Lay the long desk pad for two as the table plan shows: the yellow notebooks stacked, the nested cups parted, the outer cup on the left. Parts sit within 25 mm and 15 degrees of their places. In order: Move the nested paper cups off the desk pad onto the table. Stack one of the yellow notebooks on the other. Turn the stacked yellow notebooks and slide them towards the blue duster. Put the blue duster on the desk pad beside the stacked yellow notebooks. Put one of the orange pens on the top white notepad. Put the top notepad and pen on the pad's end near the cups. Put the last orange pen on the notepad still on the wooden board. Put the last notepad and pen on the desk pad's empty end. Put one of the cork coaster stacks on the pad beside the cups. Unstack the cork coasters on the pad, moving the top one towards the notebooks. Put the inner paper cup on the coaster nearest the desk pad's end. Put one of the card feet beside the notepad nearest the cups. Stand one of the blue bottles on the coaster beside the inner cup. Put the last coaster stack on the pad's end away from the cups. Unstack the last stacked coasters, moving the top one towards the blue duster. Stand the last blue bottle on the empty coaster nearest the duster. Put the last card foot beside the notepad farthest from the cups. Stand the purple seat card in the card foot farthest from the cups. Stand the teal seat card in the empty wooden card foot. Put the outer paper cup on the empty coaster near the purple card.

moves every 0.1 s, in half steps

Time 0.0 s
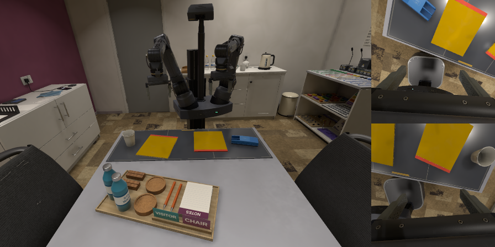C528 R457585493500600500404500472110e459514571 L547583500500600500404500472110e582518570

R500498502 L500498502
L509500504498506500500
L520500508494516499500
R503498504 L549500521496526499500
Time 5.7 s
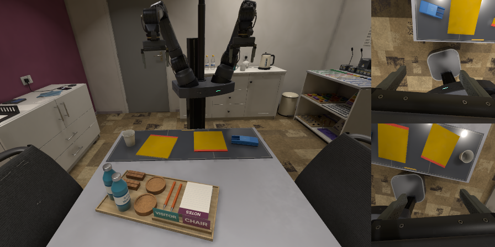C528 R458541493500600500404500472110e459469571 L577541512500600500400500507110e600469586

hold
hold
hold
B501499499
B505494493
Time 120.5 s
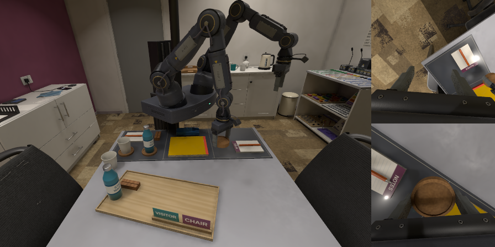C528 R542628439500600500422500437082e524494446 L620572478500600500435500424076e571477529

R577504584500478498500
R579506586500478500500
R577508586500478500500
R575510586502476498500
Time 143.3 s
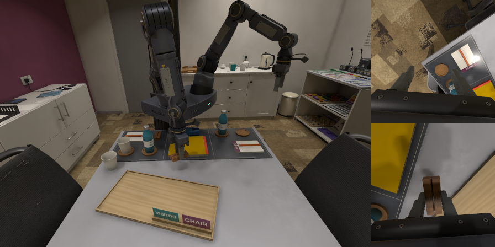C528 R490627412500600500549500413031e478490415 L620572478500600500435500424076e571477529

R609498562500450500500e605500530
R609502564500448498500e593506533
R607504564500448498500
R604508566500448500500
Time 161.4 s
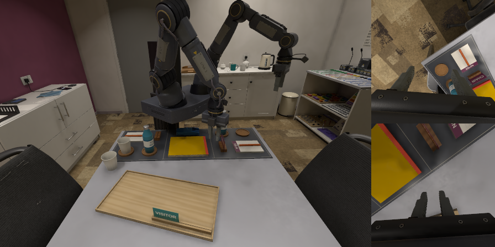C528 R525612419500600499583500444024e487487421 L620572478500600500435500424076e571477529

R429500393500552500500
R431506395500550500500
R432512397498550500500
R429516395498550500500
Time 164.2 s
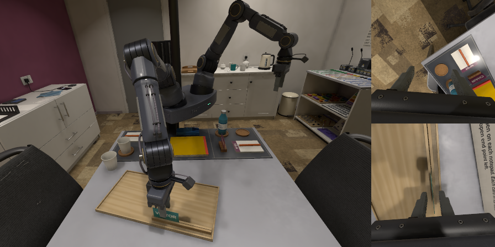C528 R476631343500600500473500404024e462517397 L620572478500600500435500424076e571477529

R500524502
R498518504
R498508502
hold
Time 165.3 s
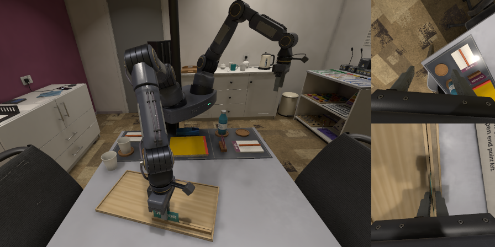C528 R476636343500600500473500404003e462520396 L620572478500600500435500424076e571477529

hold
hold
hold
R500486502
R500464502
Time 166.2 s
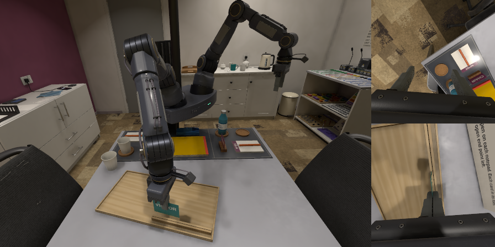C528 R478625345500600500468500405000e462512399 L620572478500600500435500424076e571477529

R551452562500536500500
R564462579500544500500
R562474577500542500500
R547484558500534500500
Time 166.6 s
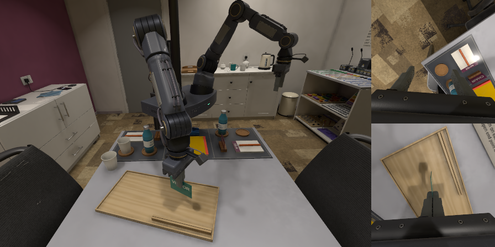C528 R491617360500600499441499419000e470499407 L620572478500600500435500424076e571477529

R527492536502522500500
R511496517
R502498504
hold
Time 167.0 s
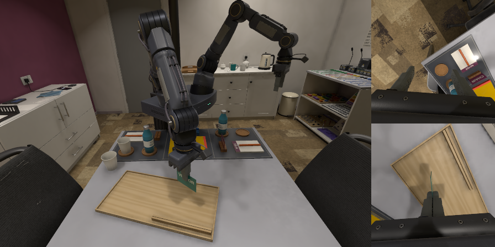C528 R494616364500600500434500425000e473497409 L620572478500600500435500424076e571477529

hold
B500503498
B499512492
B499526483
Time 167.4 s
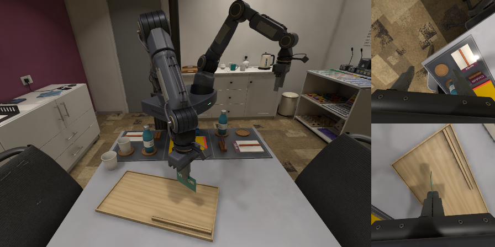C528 R493617365500600501433500426000e473497411 L620571477500600501434501425076e573477529

B498538474
R503494506498500500500 B498548467
R498498502 B498557462
B498561459
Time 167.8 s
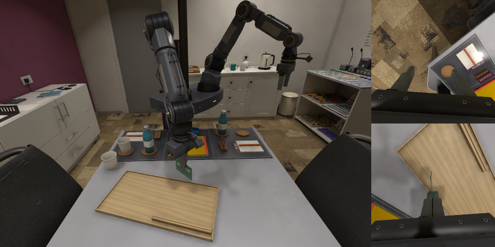C528 R491616382500600500426500432000e475496429 L628571481500600500427500431076e586477537

B498561458
B498561458
R500498502 B498556462
B499547468
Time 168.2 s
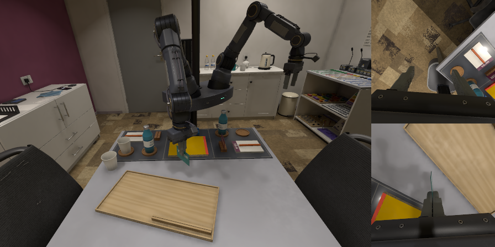C528 R491616402500600500419500442000e480497451 L639572484500600500420500441076e603477545

B499536476
B499524484
B499511492
hold
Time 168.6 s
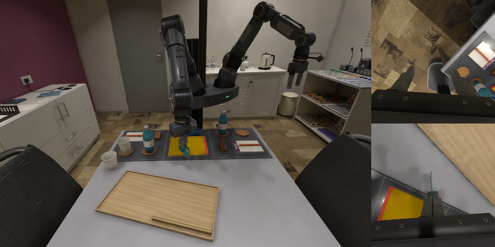C528 R492616411500600500416500446000e483497460 L644572485500600500416500445076e611477547

L496498500500500500500
hold
hold
R492488524500488500500
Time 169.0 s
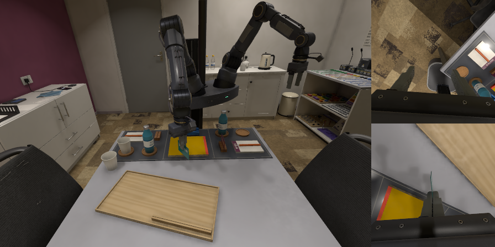C528 R491616411500600500416500446000e483497460 L644572485500600500417500445076e611477547

R480478550500472500500
R467470577500456500500
R461464596500444500500
R458466604500438500500
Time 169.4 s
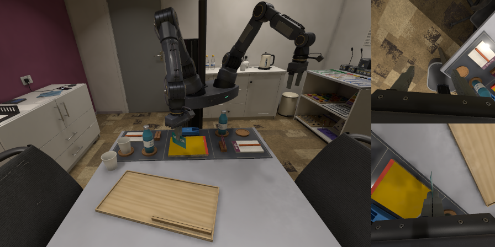C528 R485611426500600500436500423000e476488470 L643572485500600500417500445076e611477547

R457472602500436500500
R457480602502434499500
R459488595502434499500
R457498591500432500500
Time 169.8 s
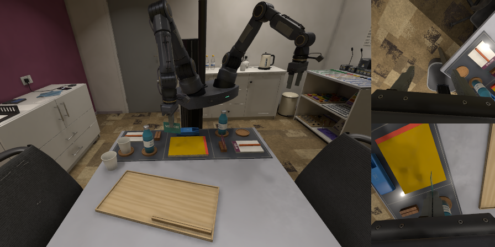C528 R476606447500600500480500402000e469479485 L644572485500600500417500445076e611477547

R462506585500434500500
R462512581501432502500
R462516574501434502500
R463520567500432500500
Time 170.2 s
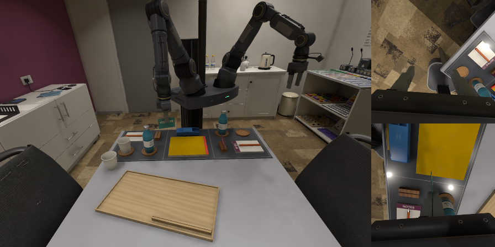C528 R467609464500600500529500404000e465477492 L644572485500600500417500445076e611478547

R465524560502432499500
R465528554502434499500
R467530549500434500500
R467530542500432500500
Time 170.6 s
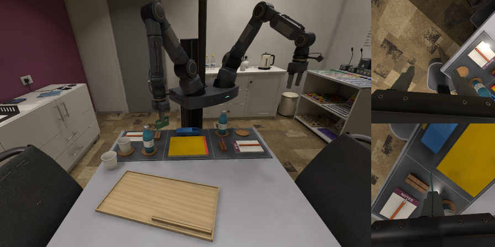C528 R460615475500600500571500430000e459480493 L644572485500600500417500445076e611478547

R468532535500434500500
R468534529500434500500
R471536526500434500500
R475534520498444501500
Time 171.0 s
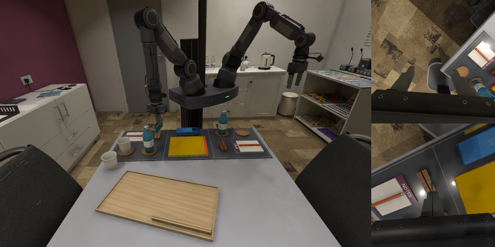C528 R454623482500600501596500473000e452486490 L644572485500600500417500445076e611478547

R480532514498454501500
R488528507500470500500
R493524505501484502500e520526445
R497512503e524516455
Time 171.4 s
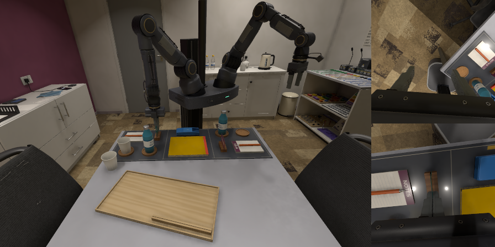C528 R450630484500600500600500497000e452493480 L643572485500600500417500445076e611478547

R498502501e513504482
Re501500497
hold
hold
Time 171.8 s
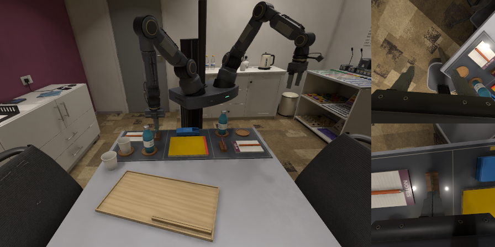C528 R450630483500600500600500498000e453493478 L643572485500600500417500445076e611477547

hold
hold
hold
hold
R499500503
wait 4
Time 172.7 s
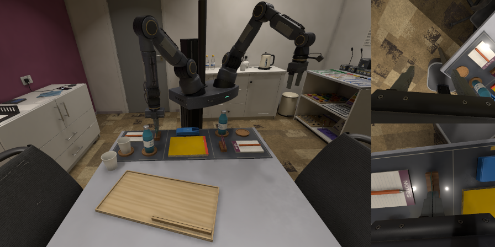C528 R450630483500600500600500497000e453493478 L644572485500600500417500445076e611477547

R501500502500498500500
R501504502
R501508502e509512479
R501508502e512514476
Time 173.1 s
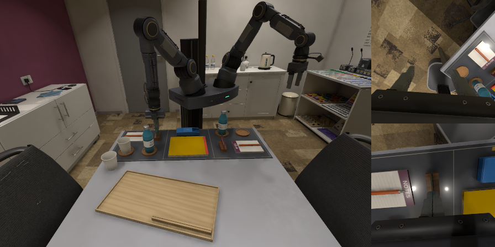C528 R450632483500600501600500498000e454495476 L644572485500600500417500445076e611477547

R501510502e514514474
R501510502e510514477
R501510502e507514480
R499506503e505510485
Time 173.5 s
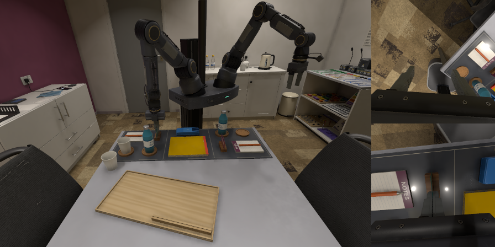C528 R450634483500600501600500498000e456498471 L644572485500600500417500445076e611477547

Re503506492
hold
hold
R501498502500498500524
hold
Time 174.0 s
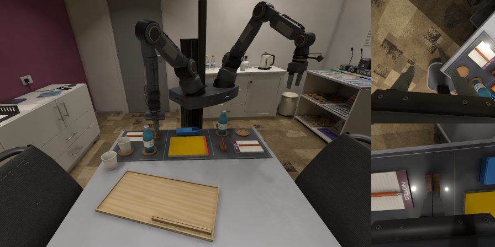C528 R450634483500600501600500499000e456499470 L644572485500600500417500445076e611477547

hold
hold
hold
hold
